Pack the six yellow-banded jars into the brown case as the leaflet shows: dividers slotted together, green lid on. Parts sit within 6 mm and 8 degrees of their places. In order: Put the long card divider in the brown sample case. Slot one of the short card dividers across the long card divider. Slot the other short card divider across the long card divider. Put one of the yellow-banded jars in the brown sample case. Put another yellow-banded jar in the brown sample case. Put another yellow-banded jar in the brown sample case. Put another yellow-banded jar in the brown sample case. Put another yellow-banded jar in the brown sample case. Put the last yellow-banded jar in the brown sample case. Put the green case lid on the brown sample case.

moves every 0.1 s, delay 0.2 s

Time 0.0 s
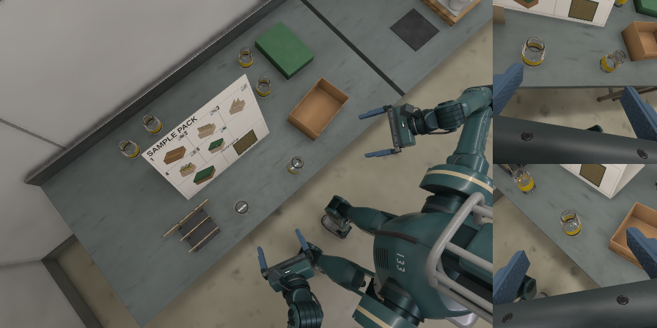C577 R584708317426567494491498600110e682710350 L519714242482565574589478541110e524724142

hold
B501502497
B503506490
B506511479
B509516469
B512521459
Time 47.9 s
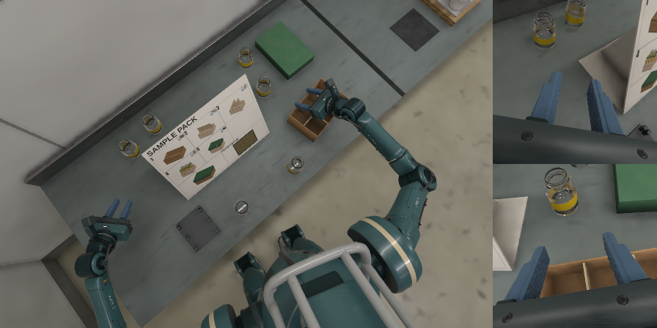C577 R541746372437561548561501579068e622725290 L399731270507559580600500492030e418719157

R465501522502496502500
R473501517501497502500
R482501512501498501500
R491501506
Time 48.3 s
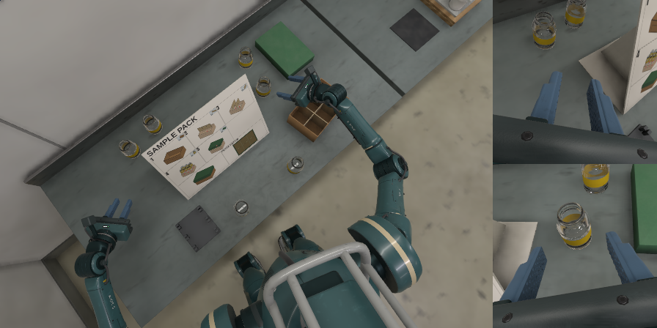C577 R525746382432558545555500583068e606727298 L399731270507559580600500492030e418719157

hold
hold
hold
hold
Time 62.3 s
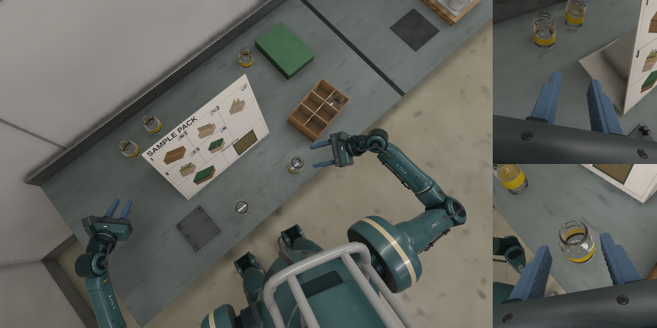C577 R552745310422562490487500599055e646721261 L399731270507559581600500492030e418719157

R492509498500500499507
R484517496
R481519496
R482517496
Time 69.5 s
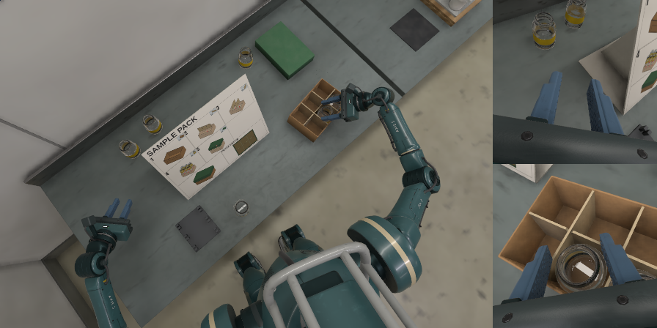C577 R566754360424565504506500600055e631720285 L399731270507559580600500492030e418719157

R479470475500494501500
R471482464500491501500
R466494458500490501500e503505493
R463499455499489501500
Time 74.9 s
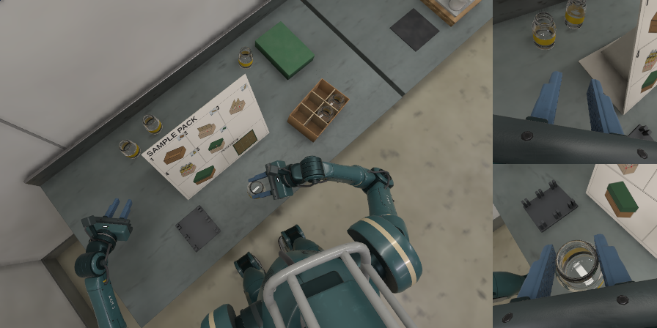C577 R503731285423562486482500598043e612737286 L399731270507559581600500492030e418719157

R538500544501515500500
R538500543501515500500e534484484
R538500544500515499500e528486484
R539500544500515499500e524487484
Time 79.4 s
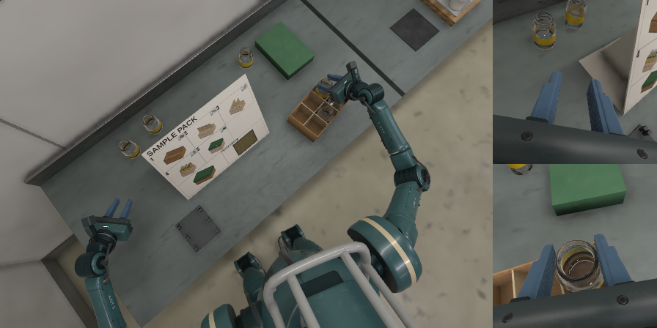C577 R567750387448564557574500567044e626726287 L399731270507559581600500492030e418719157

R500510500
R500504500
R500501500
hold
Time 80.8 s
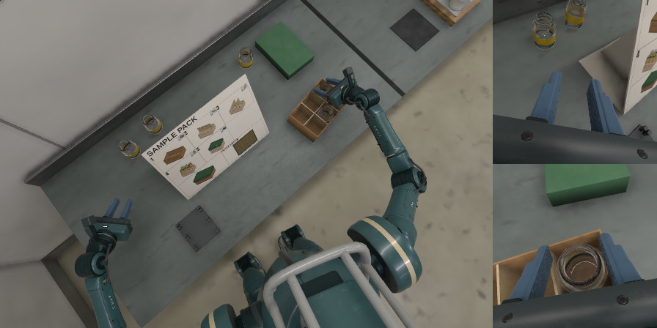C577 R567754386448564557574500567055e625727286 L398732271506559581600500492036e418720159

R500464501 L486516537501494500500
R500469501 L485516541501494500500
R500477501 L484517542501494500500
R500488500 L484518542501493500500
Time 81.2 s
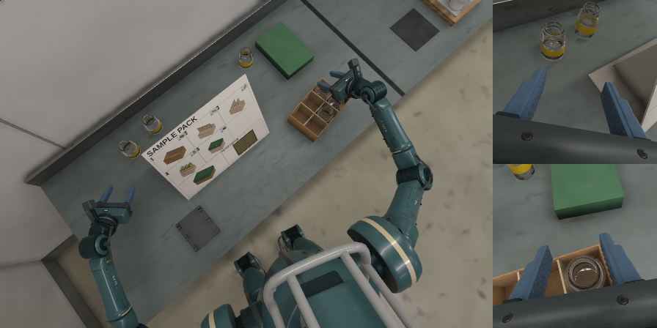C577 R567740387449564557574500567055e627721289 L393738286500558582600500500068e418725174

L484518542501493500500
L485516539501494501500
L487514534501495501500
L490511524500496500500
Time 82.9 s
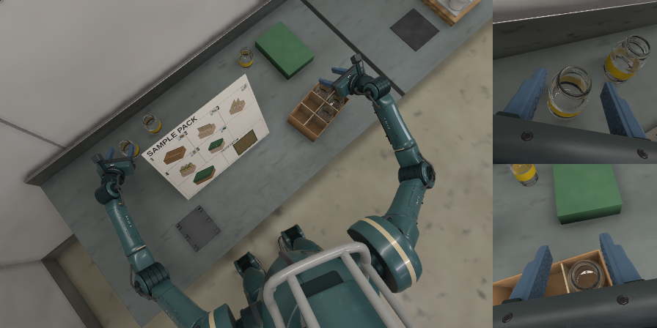C577 R567737386449564557574500567055e627720289 L382757323489556582599500513062e428725215

L499506508
hold
hold
hold
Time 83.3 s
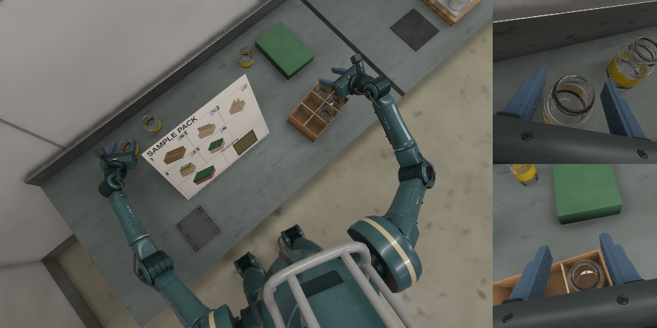C577 R567737387448564557574500567055e627720289 L382760328489556582599500513062e430722220

L500500499500500500460
L500500500500500500460
L500500500500500500460
L500500500500500500460
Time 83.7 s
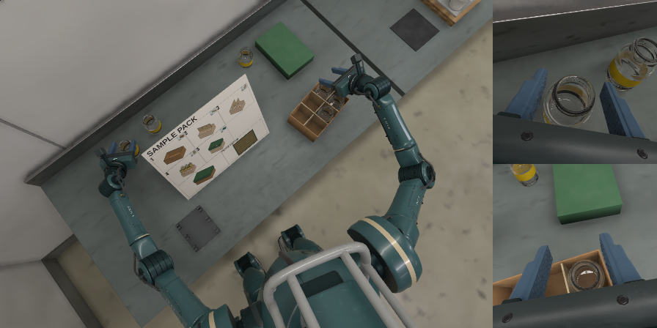C577 R567737387448564557574500567055e627720289 L382760328489556582599500514052e430722220

L500500500500500500460
L500500500500500500490
L500493500500501500490
L500481500500503500490
L502466497500505500500
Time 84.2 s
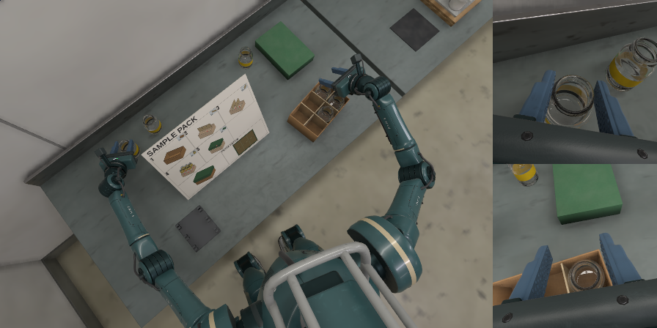C577 R567737387448564557574500567055e627720289 L382760328489556582599500513044e429722220

R500500500 L505455492500507500500e489495488
L508453483500508500500
L511457474500509500500
L515466464500510500500
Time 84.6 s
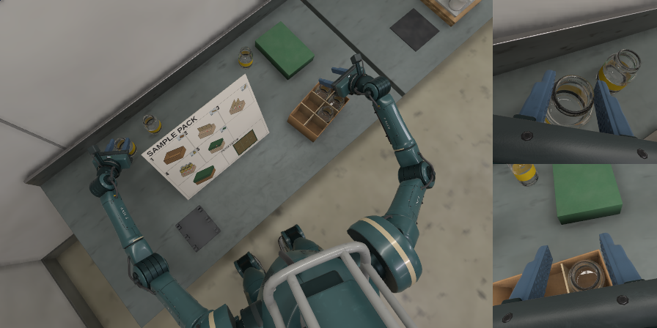C577 R567737387448564557574500567055e627720289 L383745325495556583600500506044e425720215

L518476456500510500500
L520486452500509500500
L521494450500508500500
L521497450500508499500e497509450
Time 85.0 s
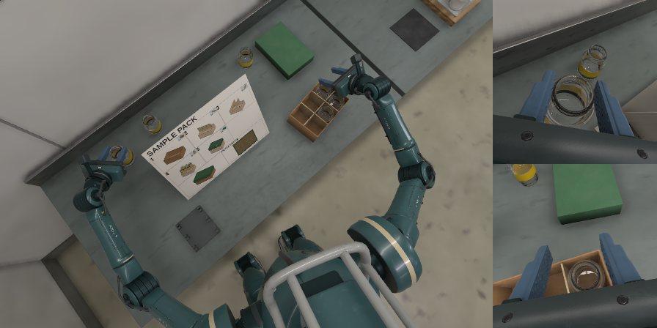C577 R567737387448564557574500567055e627720289 L390733309506556582600500493044e419723197

L521498449500508499500
L523498451500509500500
L527499452500509500500
L533499457500510500500
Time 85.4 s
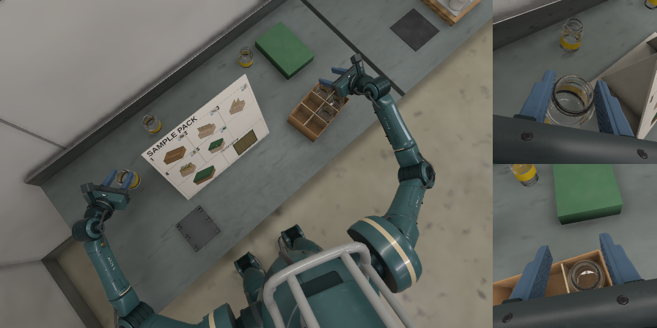C577 R567737387448564557574500567055e627720289 L399731288515556581598500482044e418725175

L540499463500511500500
L546499474500511500500e507499472
L551499486500511500500
L554499499500511499500
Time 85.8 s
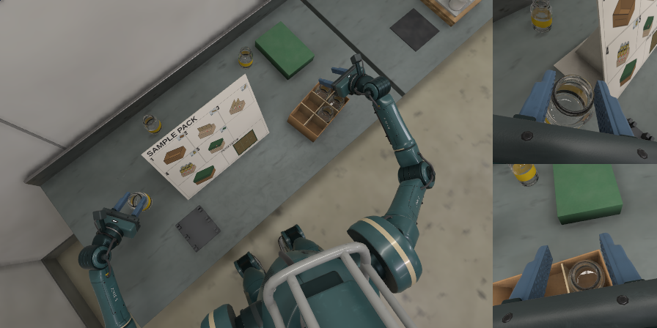C577 R567737387448564557574500567055e627720289 L413731271526557578595500468044e420723158

L553500511500510499500
L550500520500509500500
L547500525500508500500
L545500526500507499500e505517539
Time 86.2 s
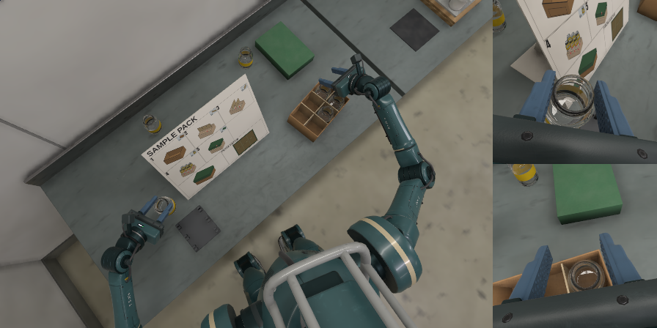C577 R567737387448564557574500567055e627720289 L436731272538556573589500455044e421726163

L541500526500507499500
L533500522501505500500
L523500515501503500500
L513500508500502500500
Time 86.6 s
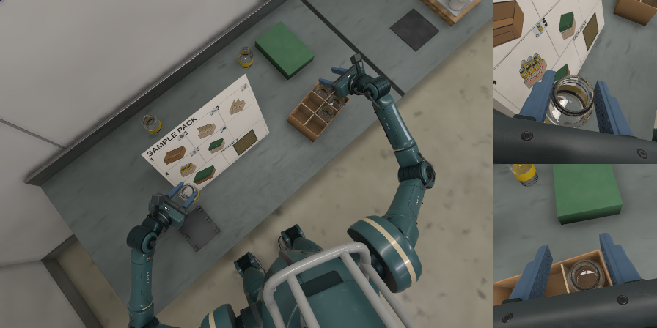C577 R567737387449564557574500567055e627720289 L454731283546556569584499445044e423732179

hold
hold
hold
L500499500 B500500497
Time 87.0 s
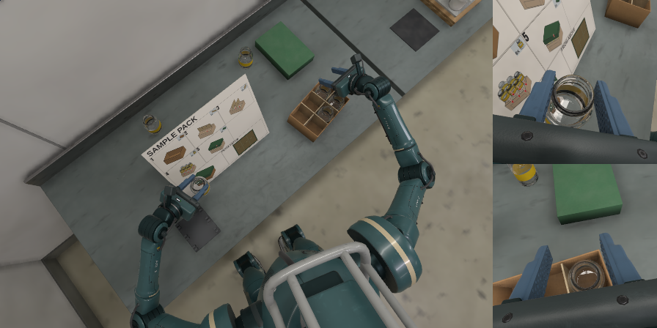C577 R567737387448564557574500567055e627720289 L459731286547556568582500443044e423733182

B499501489
B499502476
B499503464
B498504452
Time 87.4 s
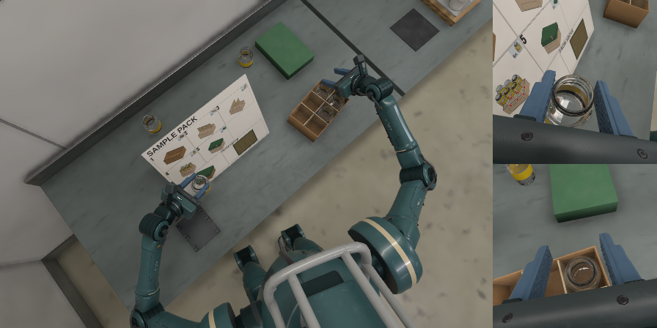C577 R573737385450564559576500565055e630720286 L462731288549556566580500441044e423733185

B498505443
B497506435
B497507428
B497507424
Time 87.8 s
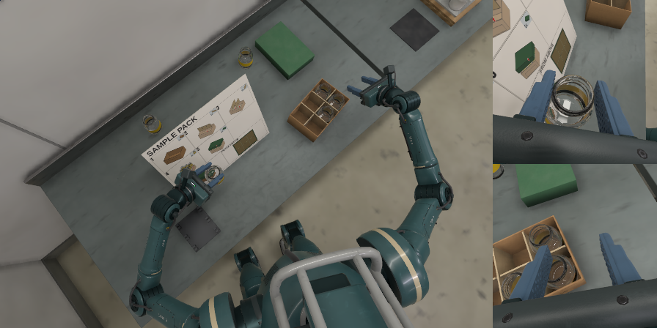C577 R601737375461564566586500551055e642720268 L476731298559556557570500428044e421733203

B498507421
B497507422
B497507424
B497507429
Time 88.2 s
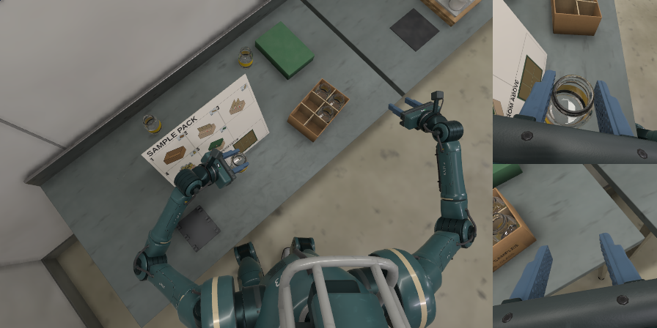C577 R638737354477564573595500531055e653720240 L499731308571556542551500414044e423733228

B498506435
B498505444
B498504453
B498503465
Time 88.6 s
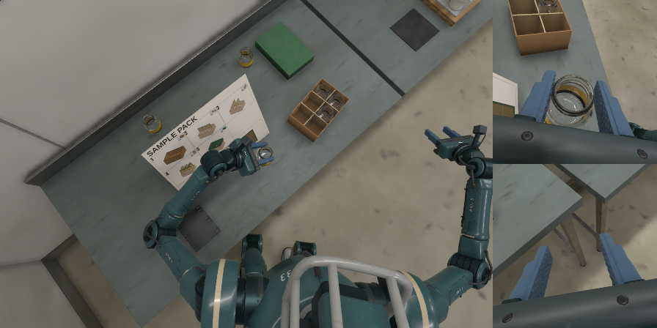C577 R665737330491564576599500511055e657720215 L519731311578556528534500406044e429733248

B499502476
B500501489
hold
hold
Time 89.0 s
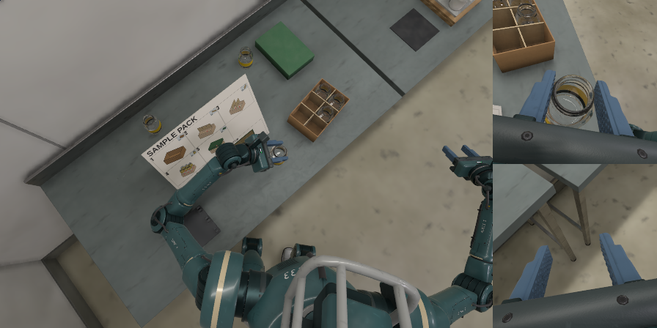C577 R674737318497564577600500504055e658720205 L527730311580556522526500404044e433733255

hold
hold
L508501508500499500500
L517501517500497500500
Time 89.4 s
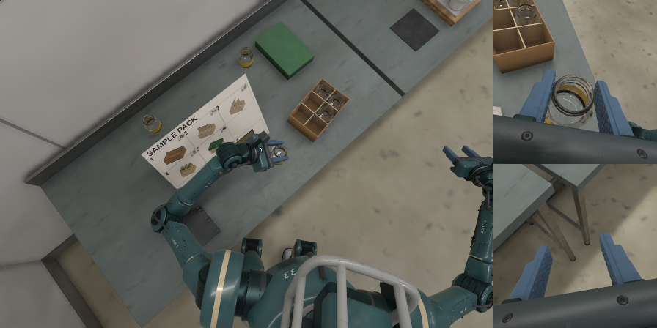C577 R674737319497564577600500504055e658720205 L527730311580556522526500404044e433733255

L527502526500495500500
L532503531500494500500
L535503534500494499500
L535502536500494499500
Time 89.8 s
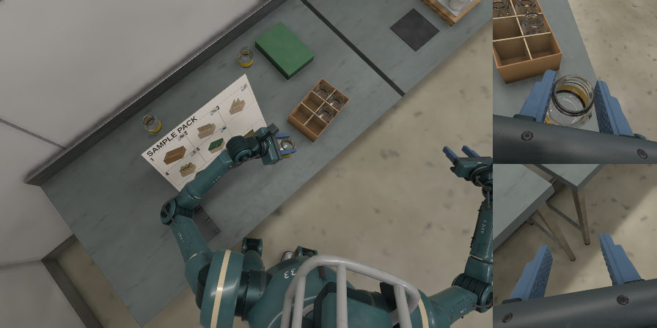C577 R674737319497564577600500504055e658720205 L537732321578556526532500405044e443734263

L536503537501494500500
L536503536501493500500
L534503533500493500500
L529502529500495500500
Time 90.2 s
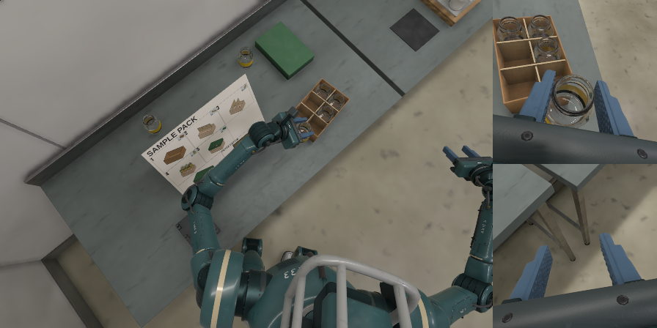C577 R674737319497564577600500504055e658720205 L553733337576556533540500408044e460732272

L522501522501496499500
L514501514501497499500
L507500507
hold
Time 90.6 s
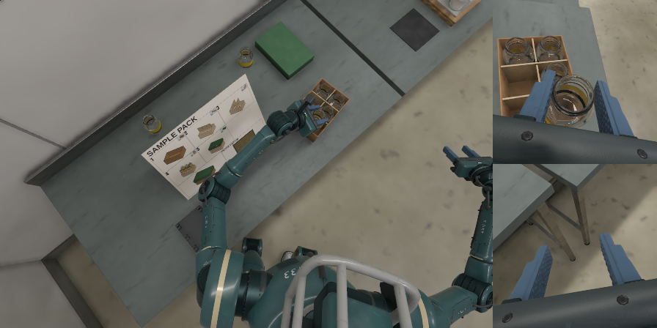C577 R674737319497564577600500504055e658720205 L563734346574556538545500411044e471729277

L500499500500500500500
hold
L500501500500500501500
L505506501499500506500
L510512502499500512500
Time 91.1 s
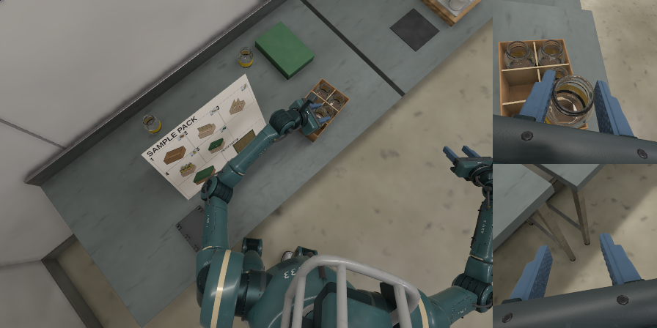C577 R674737319497564577600500504055e658720205 L563734347574556538546501411044e472729277

L512515501499500514500
L511514500499500512500e520492505
L508511500499500507500
L505507500
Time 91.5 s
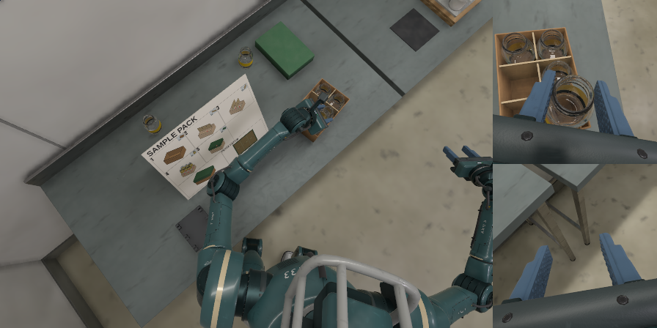C577 R674737319497564577600500504055e658720205 L568740348563569537545507411044e479725280

L505504501
L506502501500500499500
L501500500501500494500
L494500499501499489500
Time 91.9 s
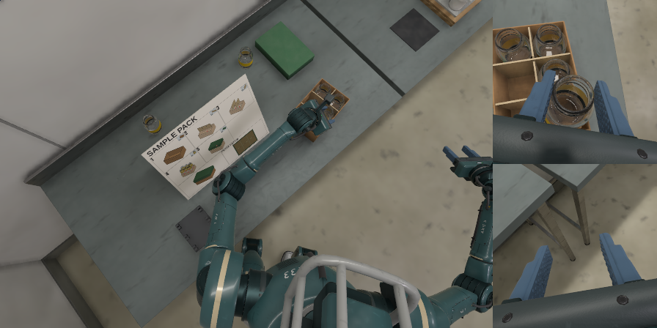C577 R674737319497564577600500504055e658720205 L570742348561570537545507411044e482724280

L489502499501499486500
L490504500501500487500
L492510500501500492500
L496516500
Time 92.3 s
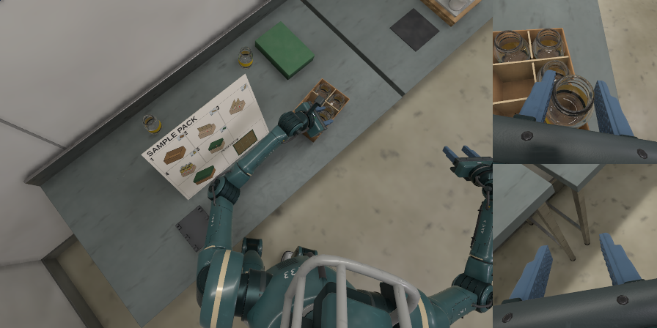C577 R674737319497564577600500504055e658720205 L567743348572557538546501411044e475731276

L498521500
L499524500
L500523500
L500520500
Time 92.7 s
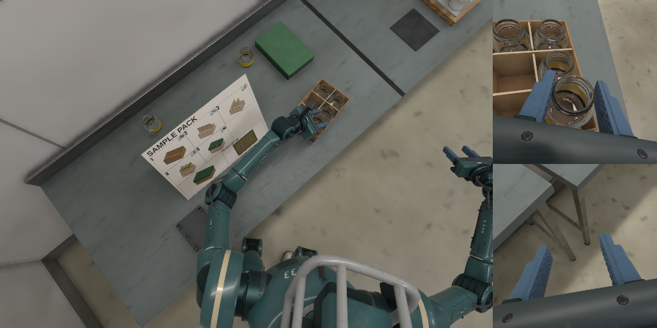C577 R674737319497564577600500504055e658720205 L566751348574555538546500411044e474735273

L500515500
L500510499
hold
L500501500
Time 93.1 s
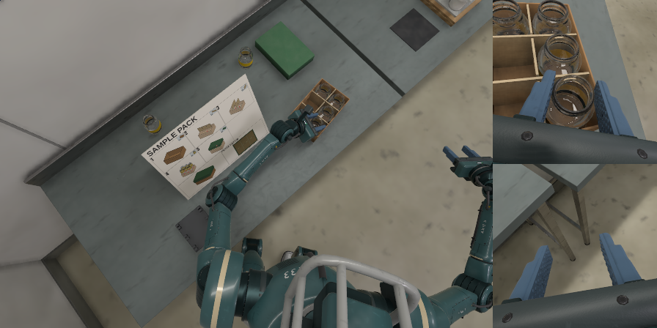C577 R674737319497564577600500504055e658720205 L566758348574556538546500411044e475736271

hold
hold
L500500500500500500511
hold
hold
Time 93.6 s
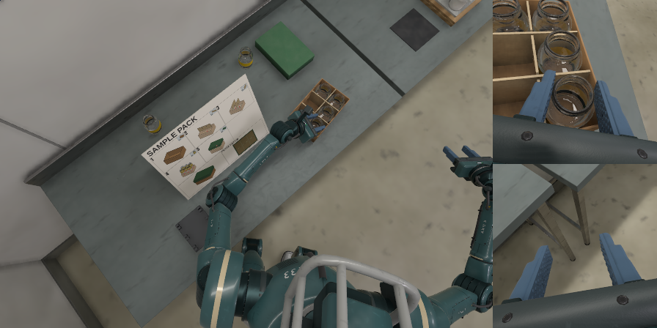C577 R674737319497564577600500504055e658720205 L566759348574556538546500411045e475736271

hold
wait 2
L499486499
L498471499
L490458500
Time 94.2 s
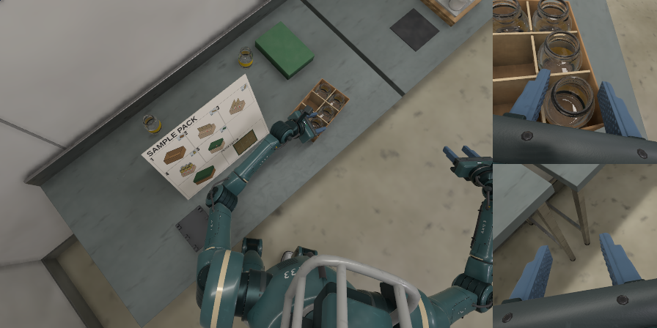C577 R674737319497564577600500504055e658720205 L566758347574556538546500411055e474736272

L480454500500499500500
L468455499500497500500e477492504
L461459498500497500500
L457463498500497500500
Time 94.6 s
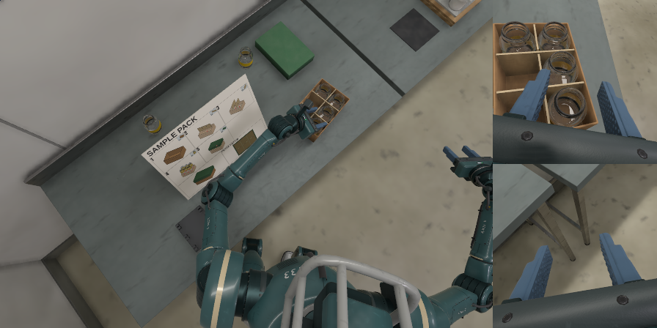C577 R674737319497564577600500504055e658720205 L560741347573555539547500412055e467732274

L456463498500497500500
L456463498499497500500
L457463498499497500500
L457463499500496500500
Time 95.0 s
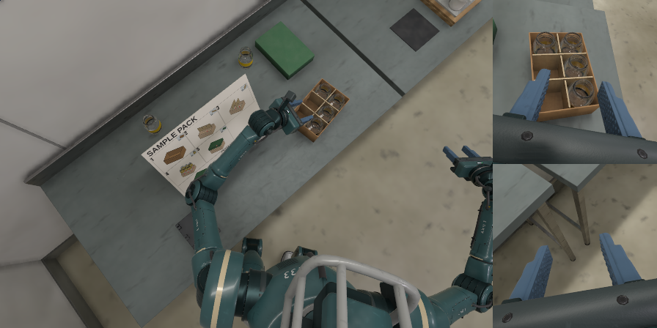C577 R674737319497564577600500504055e658720205 L541725346571556543552500414055e454727274

L456464499500496500500
L455466498500497500500
L453469498500497500500e477487495
L450473498500497500500
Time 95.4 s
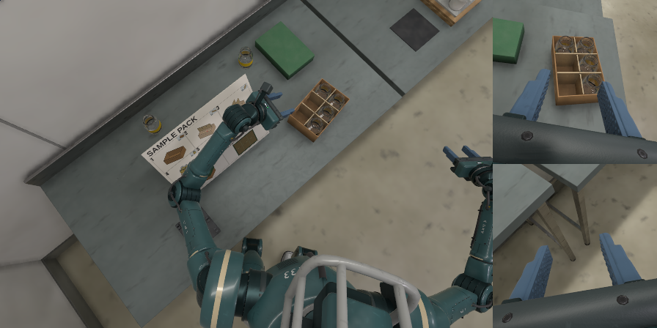C577 R674737319497564577600500504055e658720205 L523709346568556547557500418055e443720273

L449477498500497500500
L447482498500496500500
L445487497499496500500
L444493497499496500500
